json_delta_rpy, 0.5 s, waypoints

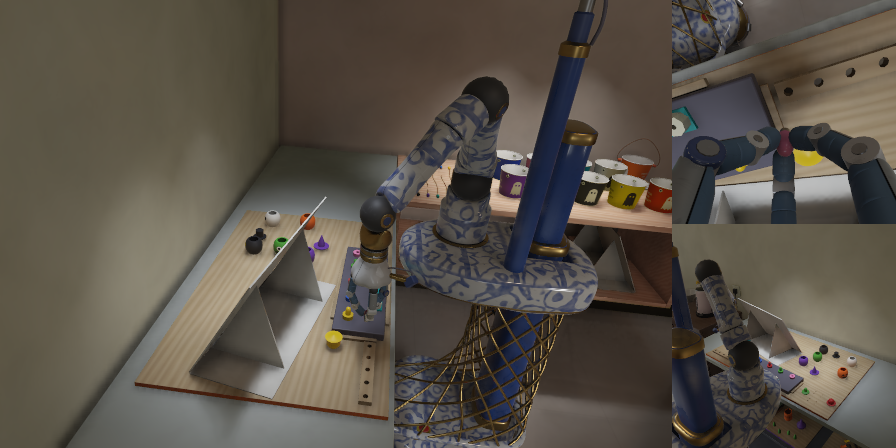R 304 366 113, 0 1 -100, 74 68 1, 8, tips 0 -12 146, 11 7 145, -10 6 146. Base. Camera 309 1219 787, 8 -88 -47, -99 -12 6

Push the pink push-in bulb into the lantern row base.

{"arm": {"position": {"x": 22.4, "y": -190.5, "z": -0.6}, "rotation": {"roll": -0.5, "pitch": 0.0, "yaw": -0.1}, "grip": 0.00, "thumb": {"thumb_x": 0.0, "thumb_y": 10.6, "thumb_z": -5.9}, "index": {"index_x": -13.6, "index_y": -8.3, "index_z": -8.9}, "middle": {"middle_x": 14.8, "middle_y": -8.3, "middle_z": -9.1}}, "base": {"forward": 0.1, "left": 0.0, "turn_left": 0.0}}
